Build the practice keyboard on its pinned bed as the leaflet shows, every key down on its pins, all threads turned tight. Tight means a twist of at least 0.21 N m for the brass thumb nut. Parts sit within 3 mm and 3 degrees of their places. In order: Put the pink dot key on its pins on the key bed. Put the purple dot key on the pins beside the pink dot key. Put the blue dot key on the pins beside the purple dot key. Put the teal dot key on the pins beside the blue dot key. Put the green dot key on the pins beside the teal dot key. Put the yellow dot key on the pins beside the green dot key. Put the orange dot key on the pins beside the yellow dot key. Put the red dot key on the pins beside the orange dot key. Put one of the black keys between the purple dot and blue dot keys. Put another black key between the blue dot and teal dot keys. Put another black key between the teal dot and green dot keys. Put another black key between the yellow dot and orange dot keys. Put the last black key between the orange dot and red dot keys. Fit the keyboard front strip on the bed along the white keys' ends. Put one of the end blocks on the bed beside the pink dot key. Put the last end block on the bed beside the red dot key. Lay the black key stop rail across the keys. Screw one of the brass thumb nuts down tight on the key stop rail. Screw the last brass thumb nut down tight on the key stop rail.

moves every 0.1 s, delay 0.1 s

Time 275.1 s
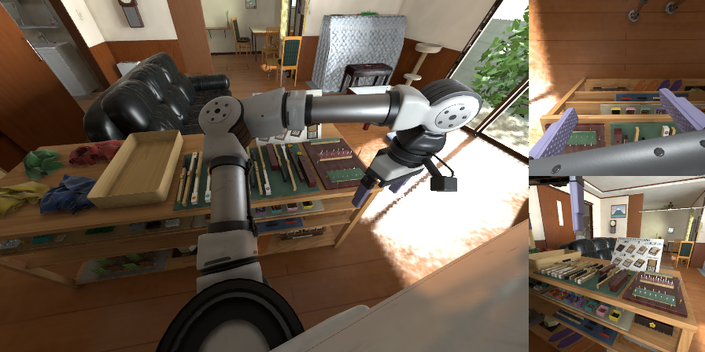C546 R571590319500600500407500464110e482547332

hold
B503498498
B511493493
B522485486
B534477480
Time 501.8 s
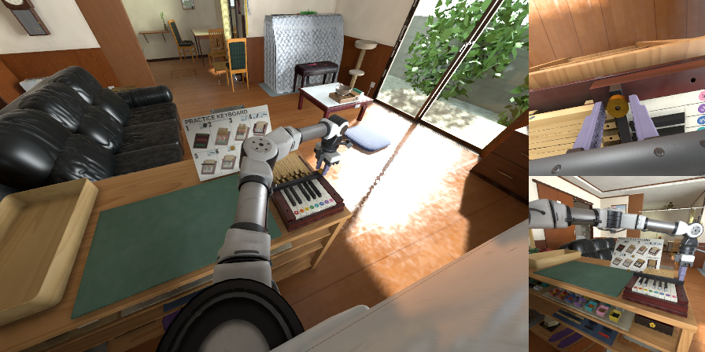C546 R565643396498600501564502423033e496573338

R500500499501442500500
R500499500500442500500
R500499500500443499500
R500500500501443500500
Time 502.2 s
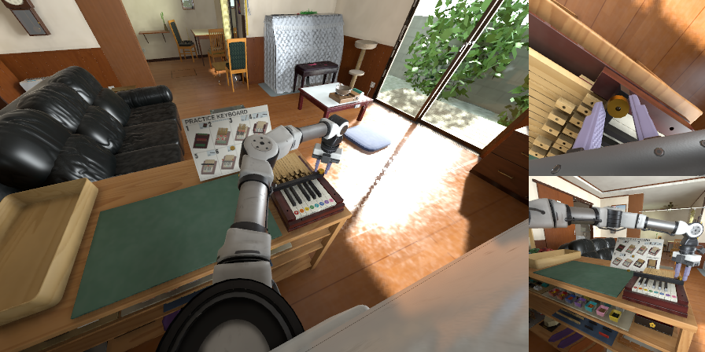C546 R565643395499600500599501483033e497572338

R499501500501442500500
R501500500500442500500
R500500500500443500500
R500499500500443500500
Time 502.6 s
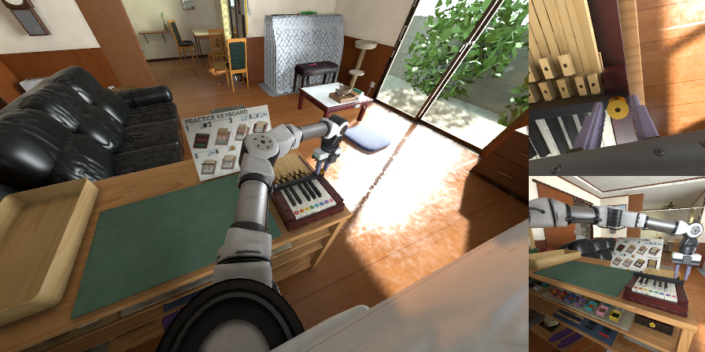C546 R565643395498600500574501567033e497570338

R499500500501442500500
R500500500501444500500
R500500500500461500500
R500500500500482500500
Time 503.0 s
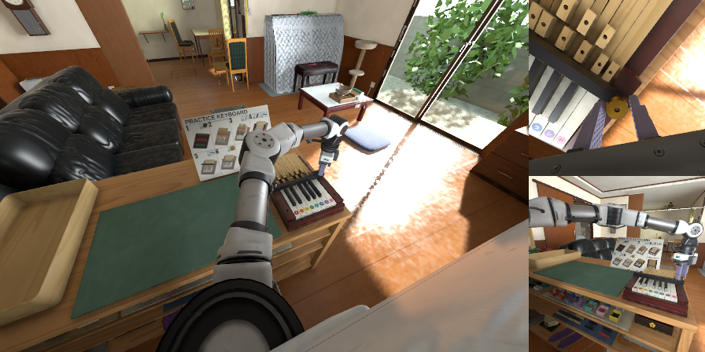C546 R565643395499600501521500598033e497569337

R500500500
R500500500500500500489
hold
hold
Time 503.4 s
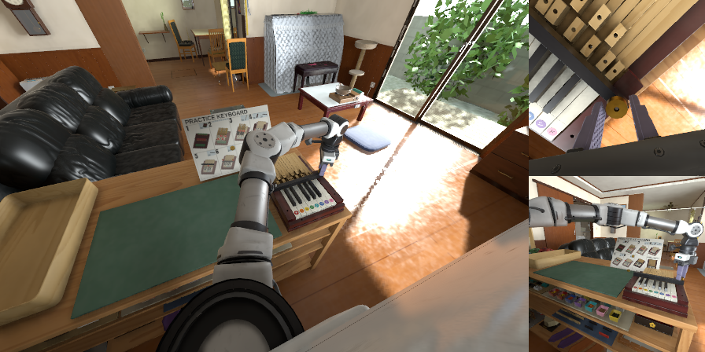C546 R565643395498600500518500598027e497569338

hold
hold
R500500500500500500495
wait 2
R500500500500522500500
R500500500500545500500
R500500500500557500500
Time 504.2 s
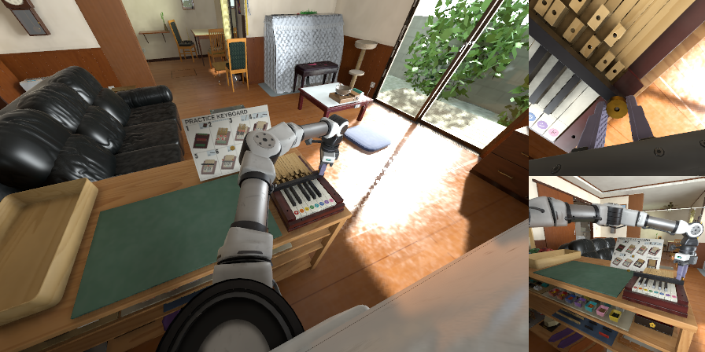C546 R565643395498600501545500589026e497569338

R500500500500557500500
R500500500499557500500
R500500500499558500500
R499500500499558500500
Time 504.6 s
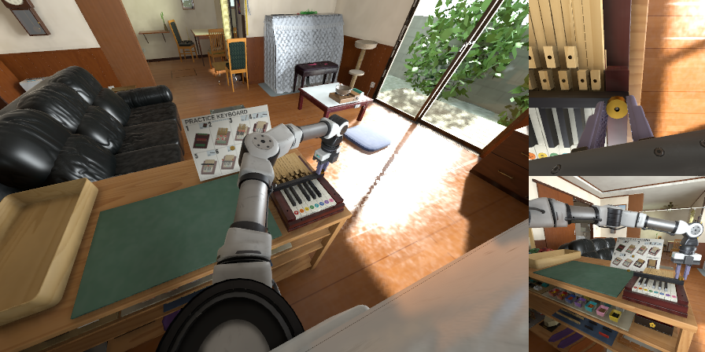C546 R565643396499600501592501539026e497571338

R499500500500558500500
R499500500500557501500
R499500500500557501500
R499500500499557501500
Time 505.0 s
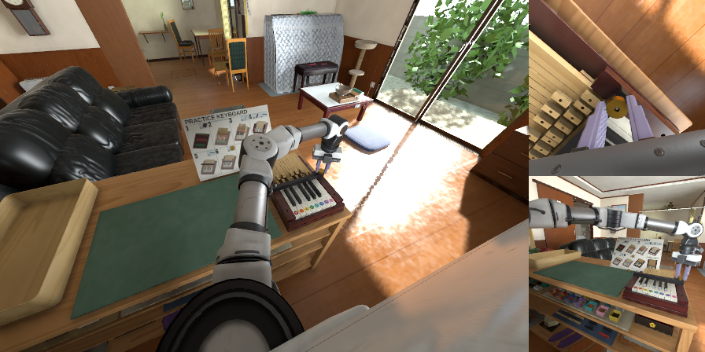C546 R565643396499600501592501461026e496572338

R498500500499558501500
R498500500500558501500
R498500500500558501500
R498500500500557501500
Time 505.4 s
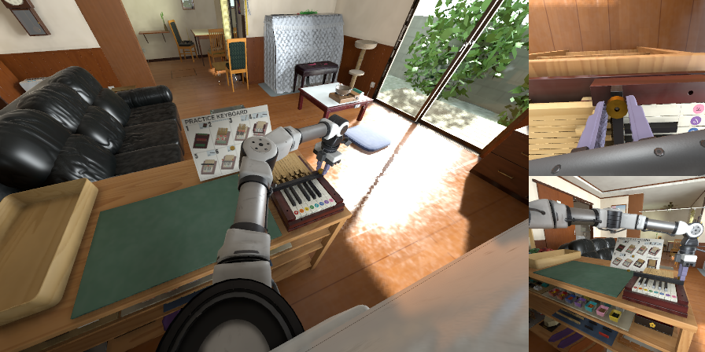C546 R565643395499600501535501406026e496573338

R498500501500557501500
R498500501500557501500
R498500501500558501500
R498500501500558501500
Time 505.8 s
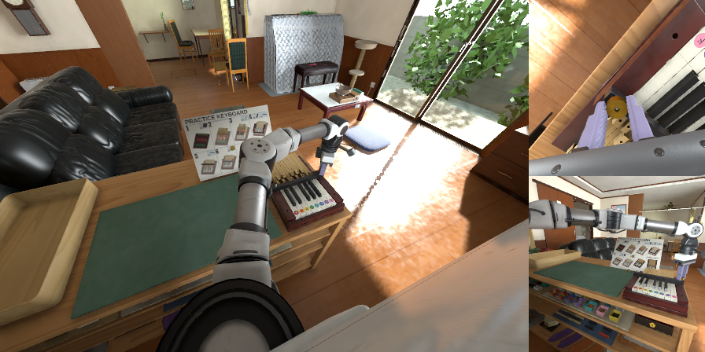C546 R565643395499600501448501415026e495575338

R498500501500557501500
R498500502500557501500
R498500502500557501500
R498500502500558501500
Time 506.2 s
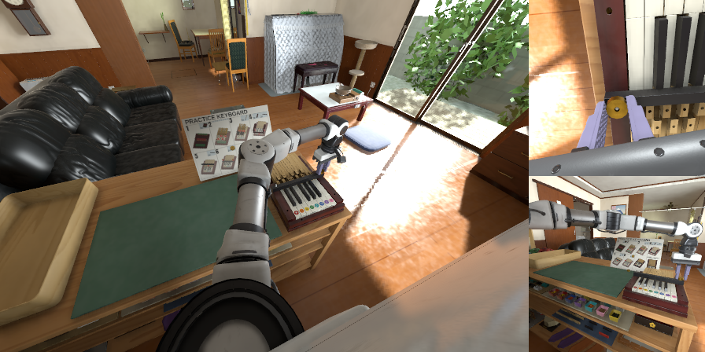C546 R565643395500600501405500469026e495575338

R498500502500558501500
R498500502500557501500
R499500502500553501500
R499500502501535501500
